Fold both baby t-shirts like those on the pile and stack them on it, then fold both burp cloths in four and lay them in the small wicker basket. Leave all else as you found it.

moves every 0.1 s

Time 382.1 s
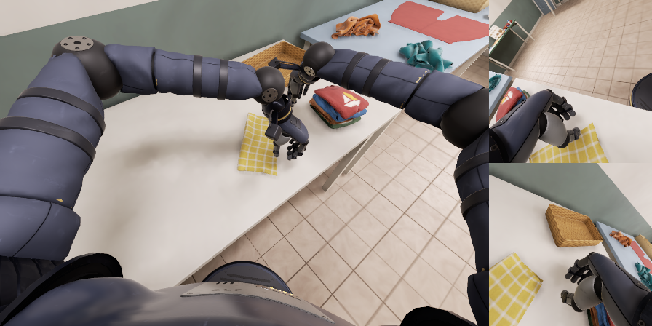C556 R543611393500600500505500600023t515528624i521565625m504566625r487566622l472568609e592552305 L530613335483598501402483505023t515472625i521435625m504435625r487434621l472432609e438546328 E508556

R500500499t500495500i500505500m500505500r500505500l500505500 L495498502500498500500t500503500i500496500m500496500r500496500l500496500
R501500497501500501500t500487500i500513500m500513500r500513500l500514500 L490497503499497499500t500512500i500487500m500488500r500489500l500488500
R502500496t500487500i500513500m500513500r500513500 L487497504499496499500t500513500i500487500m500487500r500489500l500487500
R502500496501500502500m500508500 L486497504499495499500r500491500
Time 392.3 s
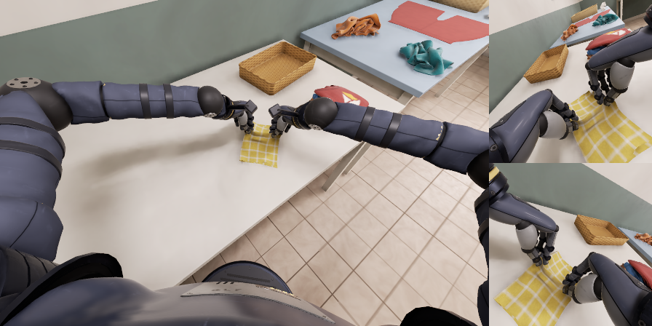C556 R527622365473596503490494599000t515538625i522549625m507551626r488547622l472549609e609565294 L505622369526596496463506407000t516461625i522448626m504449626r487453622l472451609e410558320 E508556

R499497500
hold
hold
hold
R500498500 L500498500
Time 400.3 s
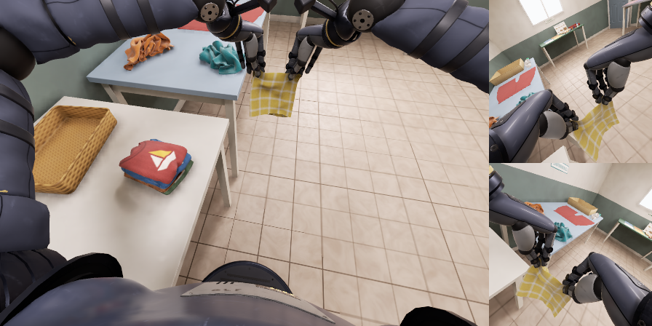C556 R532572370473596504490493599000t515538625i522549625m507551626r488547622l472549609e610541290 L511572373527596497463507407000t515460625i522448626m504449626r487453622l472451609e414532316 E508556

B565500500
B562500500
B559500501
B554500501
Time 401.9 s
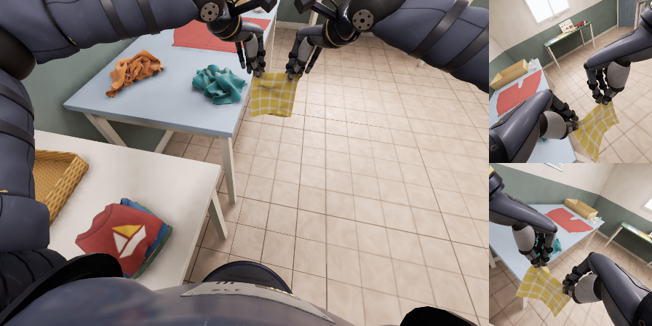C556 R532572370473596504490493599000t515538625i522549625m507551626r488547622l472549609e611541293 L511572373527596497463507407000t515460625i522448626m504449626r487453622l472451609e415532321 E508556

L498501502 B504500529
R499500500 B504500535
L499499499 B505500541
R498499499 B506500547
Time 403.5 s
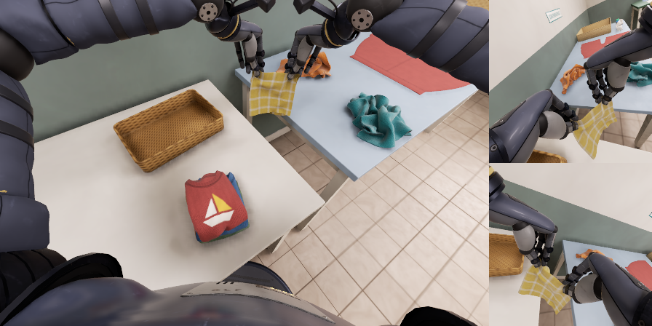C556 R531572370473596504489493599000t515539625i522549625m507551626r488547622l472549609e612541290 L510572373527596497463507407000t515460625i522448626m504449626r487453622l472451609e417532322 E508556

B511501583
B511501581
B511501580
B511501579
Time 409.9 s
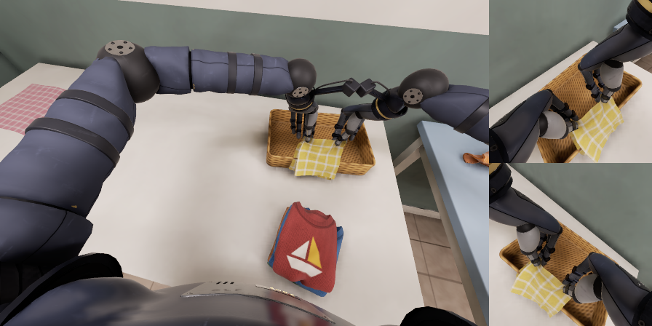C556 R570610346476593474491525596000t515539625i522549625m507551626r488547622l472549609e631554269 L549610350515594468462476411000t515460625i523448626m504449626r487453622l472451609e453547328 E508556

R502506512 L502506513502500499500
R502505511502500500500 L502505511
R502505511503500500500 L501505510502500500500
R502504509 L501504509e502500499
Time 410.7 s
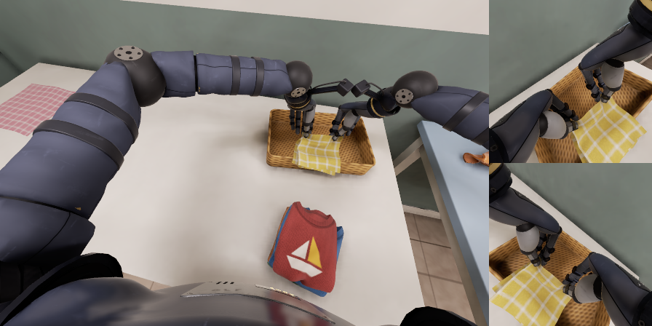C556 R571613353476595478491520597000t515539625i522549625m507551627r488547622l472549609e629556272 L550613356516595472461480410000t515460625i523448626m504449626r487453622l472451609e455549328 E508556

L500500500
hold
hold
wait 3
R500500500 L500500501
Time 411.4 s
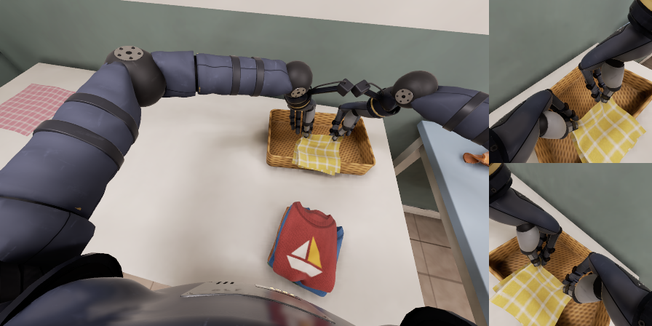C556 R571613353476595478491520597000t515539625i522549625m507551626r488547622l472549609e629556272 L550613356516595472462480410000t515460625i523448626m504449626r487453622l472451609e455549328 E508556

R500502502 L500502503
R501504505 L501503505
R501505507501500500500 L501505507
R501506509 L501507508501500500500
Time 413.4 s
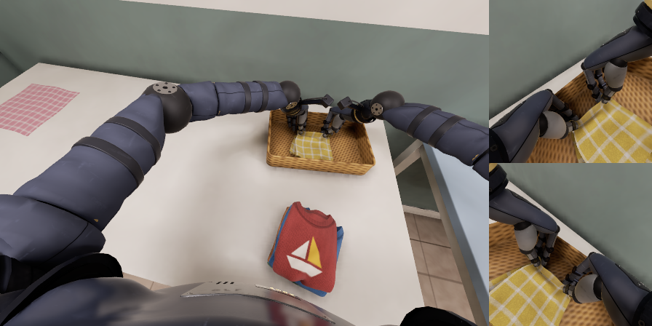C556 R575631373474596491491507599000t515539625i522549625m507551627r488547622l472549609e621566282 L554631376521596483461492408000t515460625i523448626m504449626r487453622l472451609e464564326 E508556

hold
hold
hold
Li498512495m500505497
R500499499t503526488i498488494m498493495r499504500l499504500 L500500500501500499500t501488495i498506497m500501498r500496500l499496500
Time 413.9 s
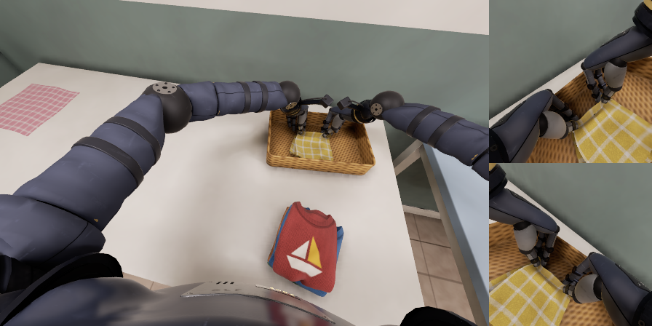C556 R575631373474596491491507599000t515539625i522549625m507551627r488547622l472549609e621566282 L553631376521596483461493408000t515460625i523448626m504449626r487453622l472451609e464564326 E508556

Rt501506496i499505500m498505498r499512500l499508500 Lt500501498i499493501m500493499r499487501l499490500
R499499499501500500500t500492499i500513500m498509498r500516500l499516501 L500499499t500510499i499491499m500489499r500485500l500485500
Rt500488500i499514500m499512499l500512500 Lt500512500i499486500m500488500r501490500
R500499499t500486502i498512500m499510501r501507500 L500499499501500500500t500511501i499492499r501493499l500493500
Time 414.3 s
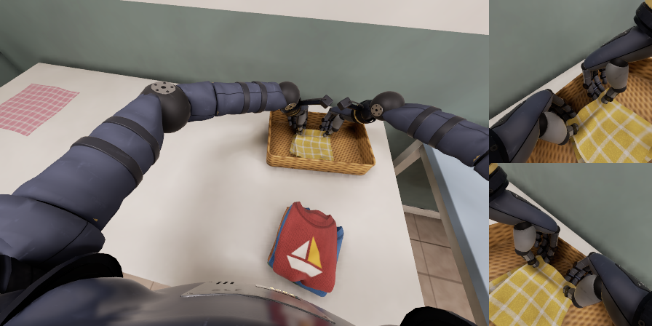C556 R574631373475596492491506599010t515535624i522560625m504560624r487562622l471563610e621566281 L553631376522596484461494408013t515467624i522439626m504438625r487439622l472437609e463564326 E508556

Rt500494501i498505500m500505501r500503500l501504499 L500499499t500504501m500497501l500496500e500495501
R500499500501500500500t500499500i499501500 L500499499t500501500i500501499
R500499499i500499500 L500499499i500501500m500501500
R500499499
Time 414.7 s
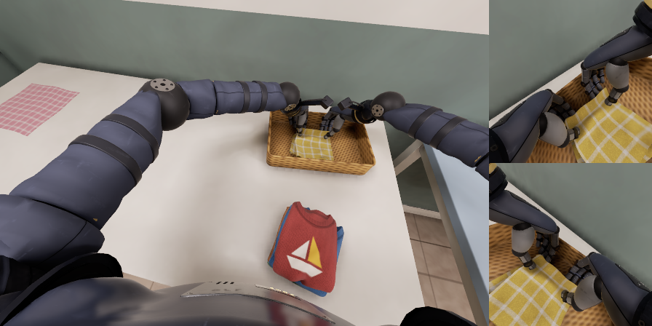C556 R575631373475596493491505599021t515529624i521565625m504565625r487565622l472567609e622566280 L553631376522596485461494408021t515471624i521436625m504435626r487435621l472433609e463562326 E508556

L500499500
hold
hold
R500498500 L500498500
R500496501 L500495501
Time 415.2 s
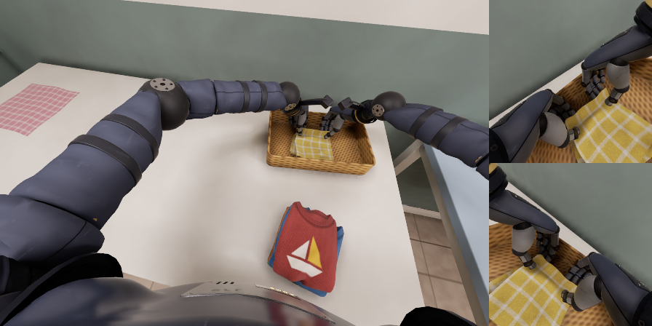C556 R575630373474596493491505599021t515529624i521564625m504565625r487565622l472567609e622565280 L554630376522596485461494408020t515471624i521436625m504436625r487435621l472433609e463562326 E508556

R500493501 L500493501501500500500
R500492501501500500500 L499492501
R500490501 L499491501
R500488500 L500489500501500499500
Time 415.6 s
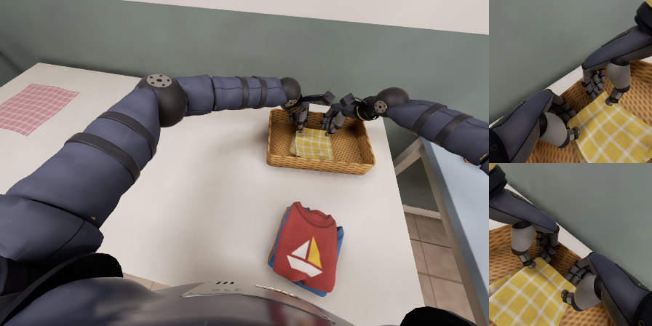C556 R575627373475596494491504600021t515529624i521564625m504565625r487565622l472567609e622564280 L553627377522597486461495408020t515471624i521436625m504436625r487435621l472433609e462560326 E508556

R501486500501500500500 L500486500
R501483500 L498483500
R502479497501502499500 L496479498501499501500
R504475494501503499500 L494475495502499502500
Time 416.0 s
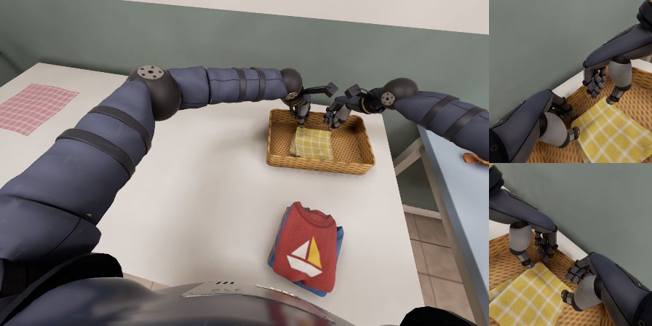C556 R575619373475597495492503600021t515529624i521564625m504565625r487565622l472567609e624561279 L553619376522597488462497408020t515471624i521436625m504436625r487435621l472433609e460556327 E508556

R505472491502504498500 L491471493503499502500e488476503
R504471488502505497500 L488470492503498503500
R503472487501506497500 L486472491503498504500
R501475488501506497500 L483476491503499504500
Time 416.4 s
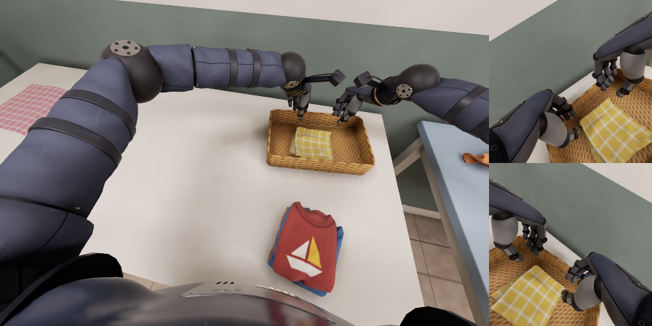C556 R577607368478598500500500600021t515529624i521564625m504565625r487565622l472567609e628556274 L548607373518598493464500407020t515471624i521436625m504436625r487435621l472433609e454546328 E508556

R498478488501505497500 L480479491503499504500
R495481487501504497500 L477481492503499504500
R493482486501504496500 L473482492502499504500e478482498
R491483486501504495500 L469483492502498503500e472481496
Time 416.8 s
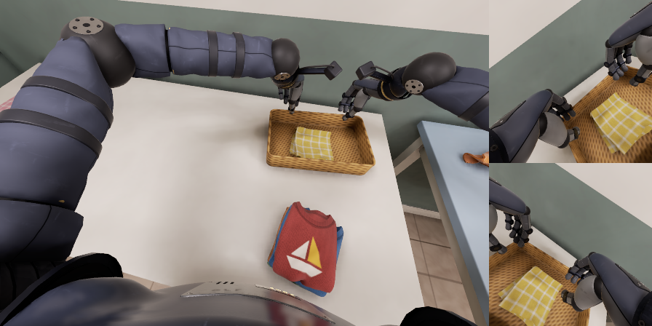C556 R576598363484599503508498600021t515529624i521564625m504565625r487565622l472567609e630552271 L537598370512599498466502406020t515471624i521436625m504436625r487435621l472433609e445538328 E508556

R488485486501504495500 L466485492502499503500
R486487486501504496500 L464487492502499503500
R485488487501504496500 L463488493502499503500
R485490487500504495500 L463490493502499503500
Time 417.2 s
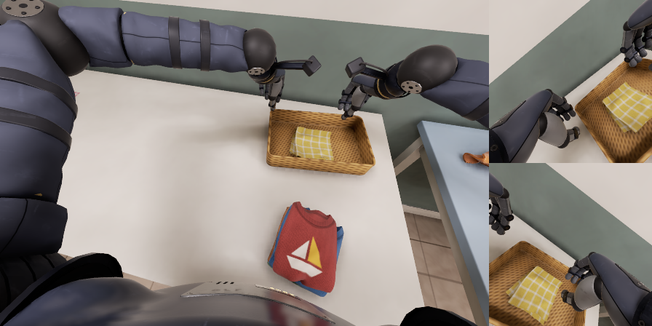C556 R571592357491599506514495599021t515529624i521564625m504565625r487565622l472567609e629549272 L521592366508600502468505406020t515471624i521436625m504436625r487435621l472433609e430533325 E508556

R486492487500504495500 L465492493502499503500e471490490
R486494488500503496500 L466493494502499503500e473490489
R486495489500502496500 L469495495501499503500
R487496490500502497500e493491509 L472497495501500502500
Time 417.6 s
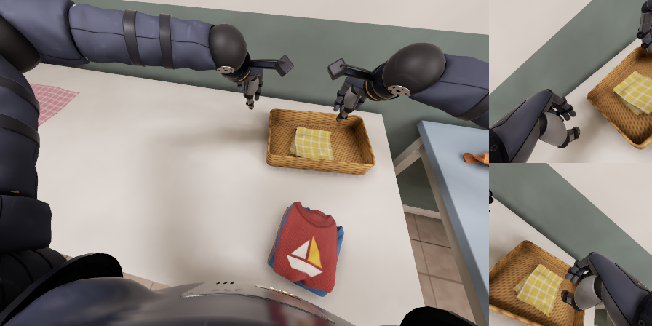C556 R565589351498600507518493598021t515529624i521564625m504565625r487565622l472567609e627546276 L506589364504600505469507405020t515471624i521436625m504436625r487435621l472433609e418529321 E508556

R489498491500502497500e494493508 L475497496501500502500
R491498493500502497500 L480498497
R495499496 L489499498
L497500499500500501500
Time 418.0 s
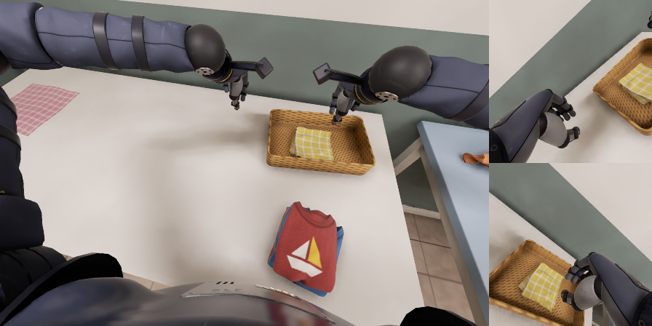C556 R561588348502600507521492598021t515529624i521564625m504565625r487565622l472567609e625545279 L498588362503600507469507405020t515471624i521436625m504436625r487435621l472433609e410529317 E508556

hold
hold
B499500500
B490500500
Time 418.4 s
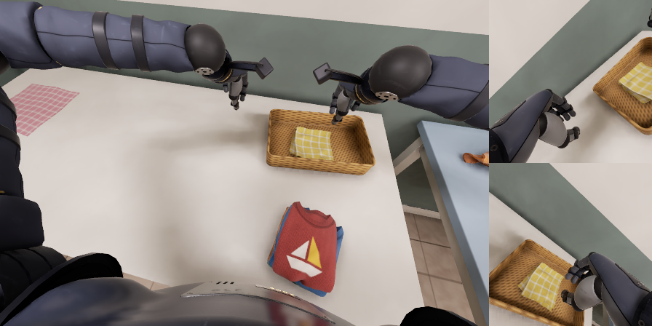C556 R561588348502600507521493598021t515529624i521564625m504565625r487565622l472567609e625545278 L497588362502600507469507405020t515471624i521436625m504436625r487435621l472433609e410529317 E508556

B476500500
B465500501
B462500501
B470500501
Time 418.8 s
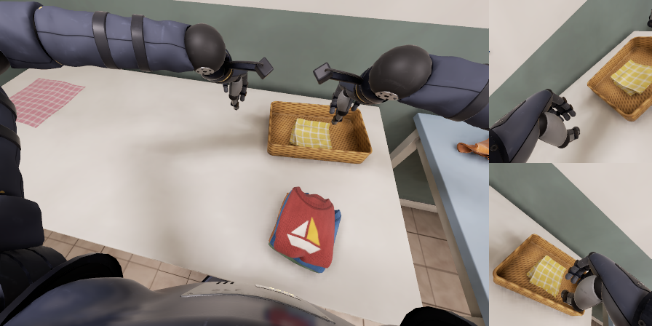C556 R561588349502600507521493598021t515529624i521564625m504565625r487565622l472567609e625545279 L497588362502600507469507405020t515471624i521436625m504436625r487435621l472433609e410529318 E508556

B485500501
B497500504
B501500509
B501500516
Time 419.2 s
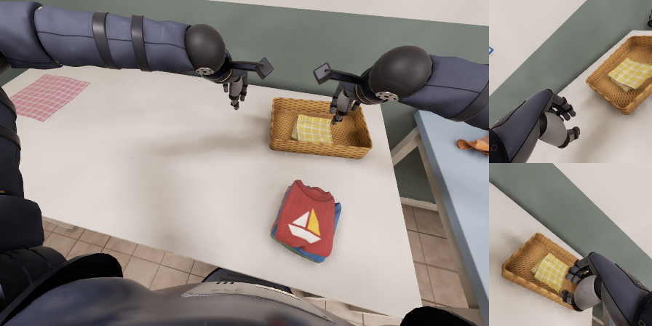C556 R561589348502600507521493598021t515529624i521564625m504565625r487565622l472567609e625545277 L497589362502600506469507405020t515471624i521436625m504436625r487435621l472433609e410529316 E508556

B500500523
R498497497 L498498497 B500500530
B500500537
B500500544
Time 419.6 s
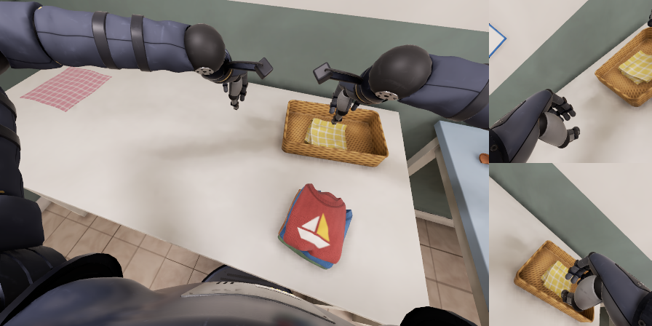C556 R561588349502600507521493598021t515529624i521564625m504565625r487565622l472567609e625545279 L497588362502600507469507405020t515471624i521436625m504436625r487435621l472433609e410529317 E508556

R499501501 L499501501 B500500549
B500500554
B500500560
B500500565
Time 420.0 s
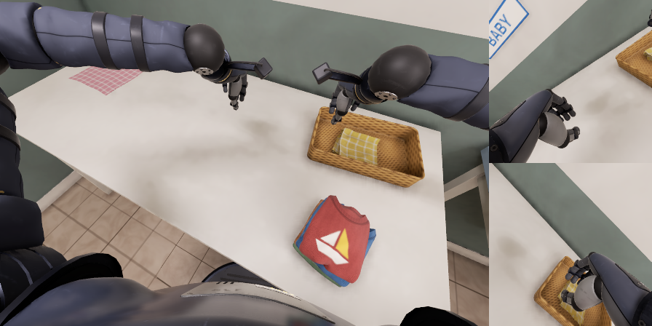C556 R561588348502600507521493598021t515529624i521564625m504565625r487565622l472567609e625545279 L497588362502600507469507405020t515471624i521436625m504436625r487435621l472433609e410529317 E508556

R499500501 L499500500500499500500 B500500569
B500500572
B500500575
B500500578
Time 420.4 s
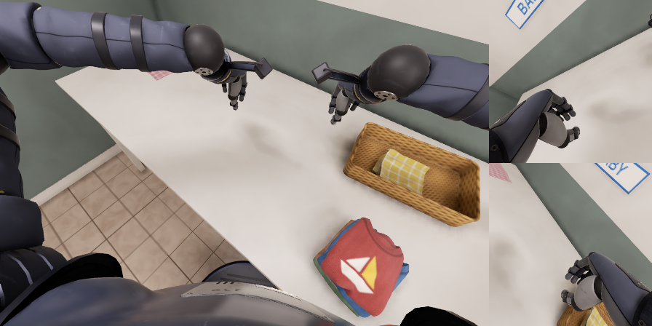C556 R561588349502600507521493598021t515529624i521564625m504565625r487565622l472567609e625545279 L497588362502600507470507405020t515471624i521436625m504436625r487435621l472433609e410529317 E508556

B500500580
B500500582
B500500582
B500500582
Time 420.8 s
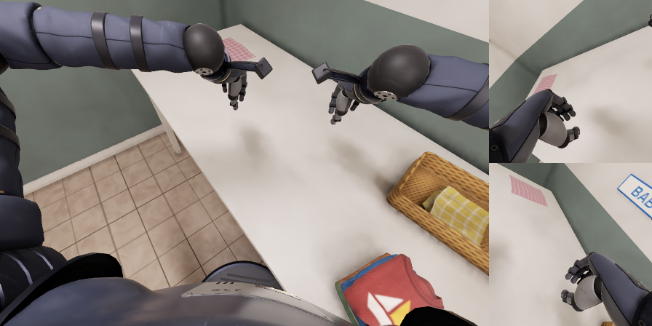C556 R561588349502600507521493598021t515529624i521564625m504565625r487565622l472567609e625545279 L497588362502600507470507405020t515471624i521436625m504436625r487435621l472433609e410529317 E508556

B500500582
B500500581
B500500580
B500500577
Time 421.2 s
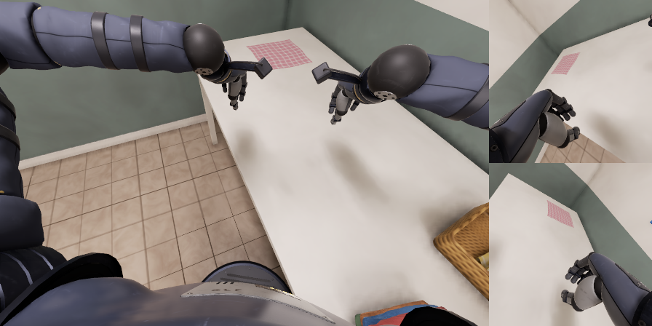C556 R561588349502600507521493598021t515529624i521564625m504565625r487565622l472567609e625545279 L497588362502600507470507405020t515471624i521436625m504436625r487435621l472433609e410529317 E508556

B500500574
B500500570
B500500567
B500500562
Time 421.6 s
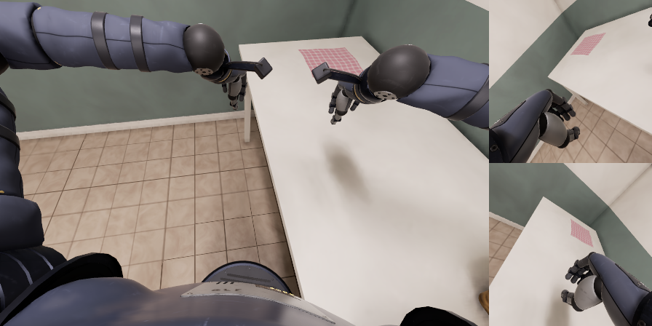C556 R561588349502600507521493598021t515529624i521564625m504565625r487565622l472567609e625545279 L497588362502600507470507405020t515471624i521436625m504436625r487435621l472433609e410529317 E508556

B500500557
L501500500 B500500551
R501500499 B500500546
B500500540
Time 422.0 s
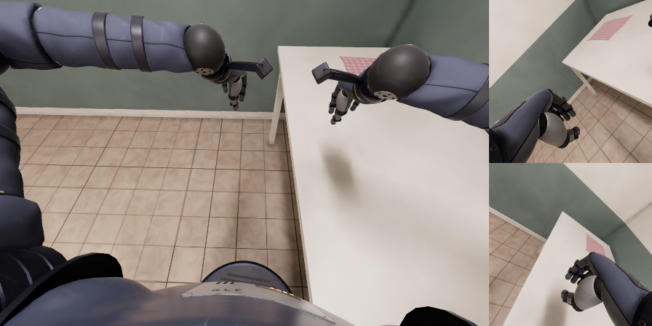C556 R561588348502600507521493598021t515529624i521564625m504565625r487565622l472567609e625545279 L497588362502600507470507405020t515471624i521436625m504436625r487435621l472433609e410529317 E508556

B500500533
B500500526
R501500500 B500500519
L501500500 B500500513
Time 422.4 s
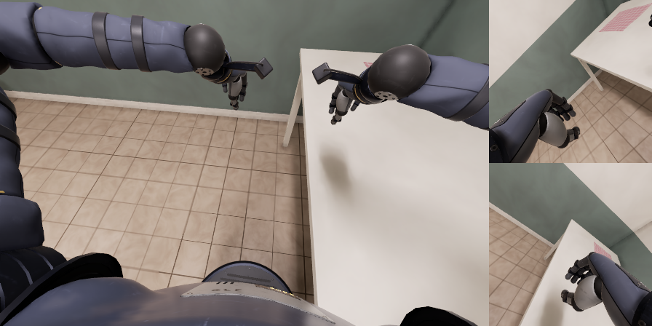C556 R561588348502600507521493598021t515529624i521564625m504565625r487565622l472567609e625545279 L497588362502600507470507405020t515471624i521436625m504436625r487435621l472433609e410529317 E508556

R502500499 L502500500500501500500
B502500501
B507500500
L500500500 B514500500
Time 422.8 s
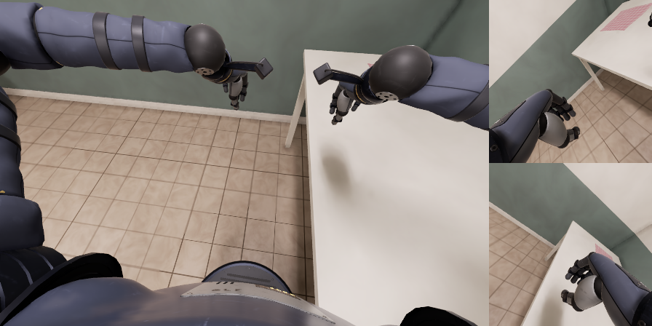C556 R561588348502600507521492598021t515529624i521564625m504565625r487565622l472567609e625545279 L497588363502600507469507405020t515471624i521436625m504436625r487435621l472433609e410529318 E508556

B520500500
B526500500
B532500500
B538500500
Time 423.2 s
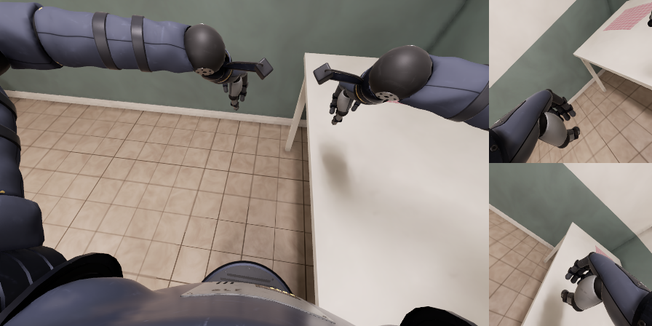C556 R561588348502600507521493598021t515529624i521564625m504565625r487565622l472567609e625545279 L497588362502600507469507405020t515471624i521436625m504436625r487435621l472433609e410529317 E508556

B543500500
B548500500
B553500501
B557500501
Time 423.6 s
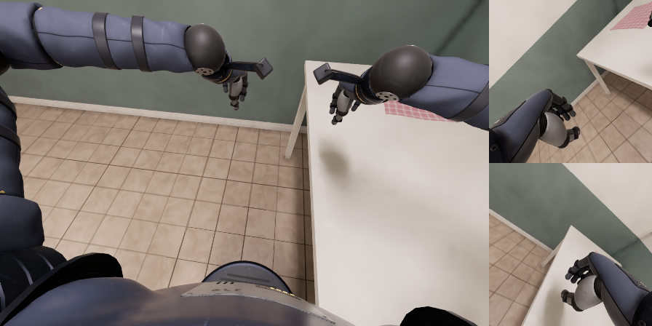C556 R561588348502600507521493598021t515529624i521564625m504565625r487565622l472567609e625545279 L497588362502600507469507405020t515471624i521436625m504436625r487435621l472433609e410529317 E508556

B560500501
B563500501
B566500501
B568500501
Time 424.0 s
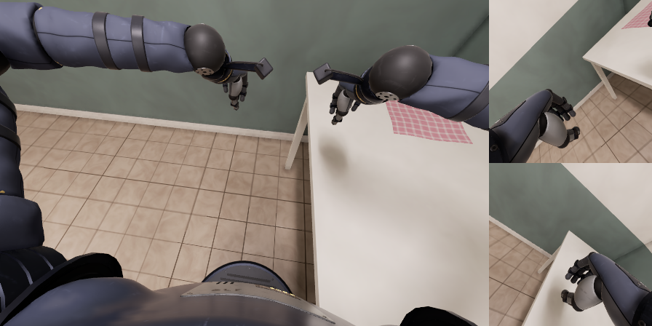C556 R561588348502600507521493598021t515529624i521564625m504565625r487565622l472567609e625545279 L497588362502600507469507405020t515471624i521436625m504436625r487435621l472433609e410529317 E508556

B570500501
B571500501
B572500501
B572500501
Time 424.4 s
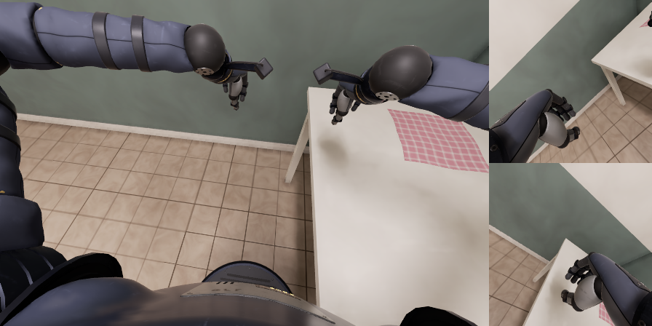C556 R561588348502600507521493598021t515529624i521564625m504565625r487565622l472567609e625545278 L497588362502600507469507405020t515471624i521436625m504436625r487435621l472433609e410529317 E508556

B571500501
B569500502
B567500502
B565500501
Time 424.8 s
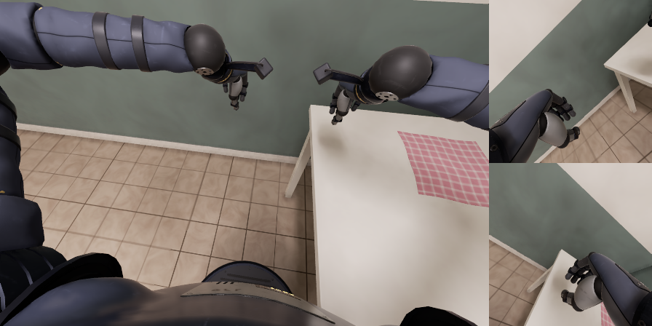C556 R561588348502600507521493598021t515529624i521564625m504565625r487565622l472567609e625545278 L497588362502600507469507405020t515471624i521436625m504436625r487435621l472433609e410529317 E508556

B563500501
B560500501
B556500501
B551500501
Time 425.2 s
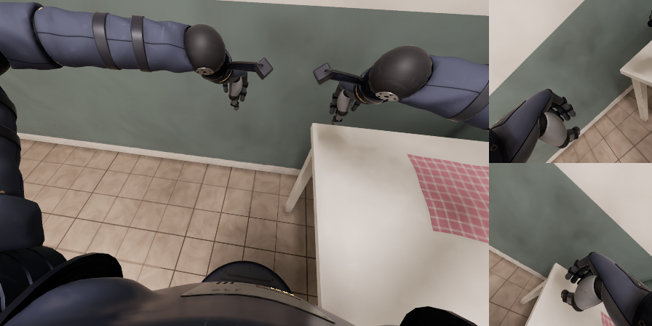C556 R561588348502600507521493598021t515529624i521564625m504565625r487565622l472567609e625545278 L497588362502600506469507405020t515471624i521436625m504436625r487435621l472433609e410529317 E508556

B546500501
B542500500
B537500500
B531500500
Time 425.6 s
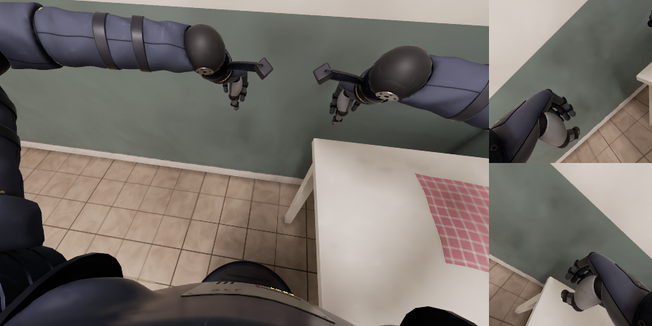C556 R561588348502600507521493598021t515529624i521564625m504565625r487565622l472567609e625545278 L497588362502600506469507405020t515471624i521436625m504436625r487435621l472433609e410529317 E508556

L500499499 B524500501
B518500501
B512500500
B506500500
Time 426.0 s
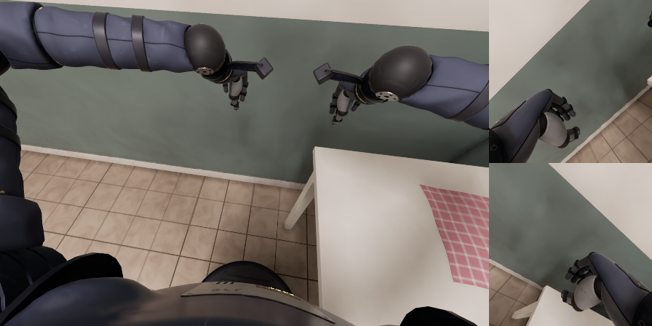C556 R561588348502600507521493598021t515529624i521564625m504565625r487565622l472567609e625545278 L497588362502600506469507405020t515471624i521436625m504436625r487435621l472433609e410529317 E508556

B502500498
B502500492
B504500483
B507500475
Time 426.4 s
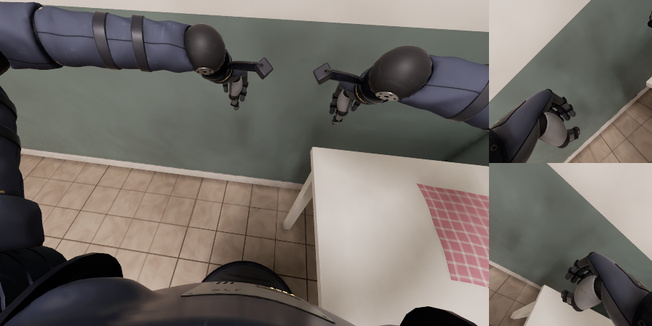C556 R561588348502600507521493598021t515529624i521564625m504565625r487565622l472567609e625545279 L498588362502600507469507405020t515471624i521436625m504436625r487435621l472433609e411529318 E508556

L502501501 B509500467
B510500460
R501500499 B512500454
L501499499 B514499448
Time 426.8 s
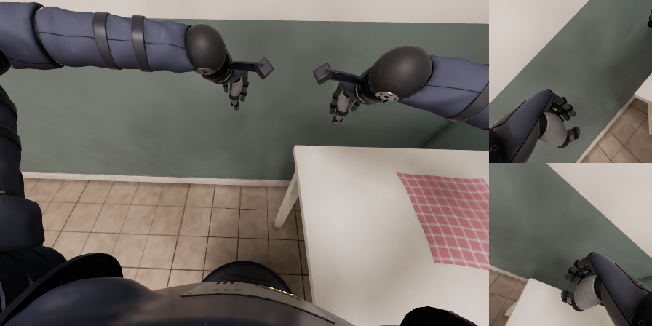C556 R561588348502600507521493598021t515529624i521564625m504565625r487565622l472567609e625545278 L498588362502600507469507405020t515471624i521436625m504436625r487435621l472433609e410529317 E508556

R501500500 B515499441
B516499436
B518499432
R501500499500501500500 B519499428
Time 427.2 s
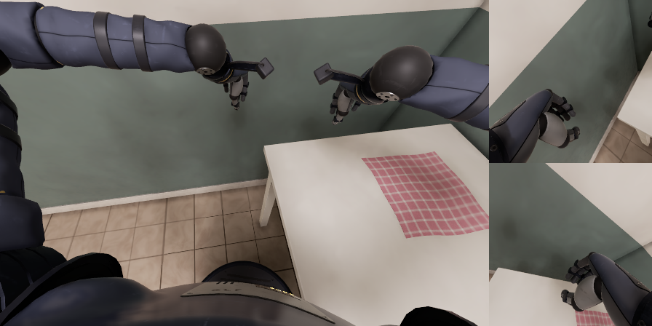C556 R561588348502600507521493598021t515529624i521564625m504565625r487565622l472567609e625545278 L498588362502600507469507405020t515471624i521436625m504436625r487435621l472433609e411529317 E508556

L501500500 B520499425
B521498422
B521498419
B521498419
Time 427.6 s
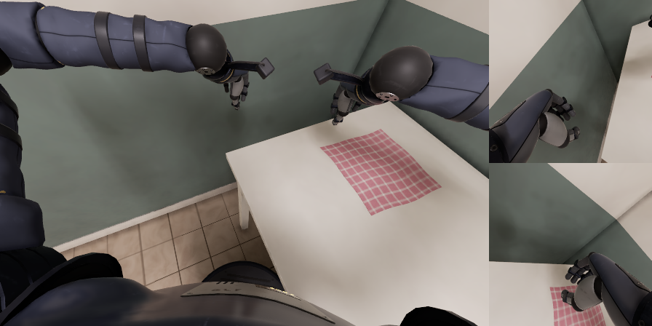C556 R562588348502600507522493597021t515529624i521564625m504565625r487565622l472567609e625545278 L498588362502600507469507405020t515471624i521436625m504436625r487435621l472433609e411529317 E508556

B522498420
R500499499 B522498421
B521498422
B520498424
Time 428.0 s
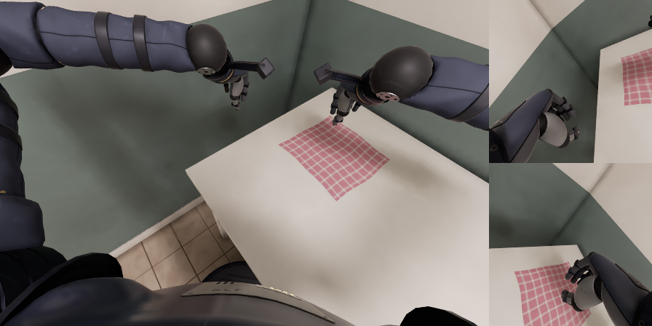C556 R562588348502600507522493597021t515529624i521564625m504565625r487565622l472567609e625545278 L498588362502600506469507405020t515471624i521436625m504436625r487435621l472433609e411529317 E508556

B519498427
B518498431
B517498435
B516499440
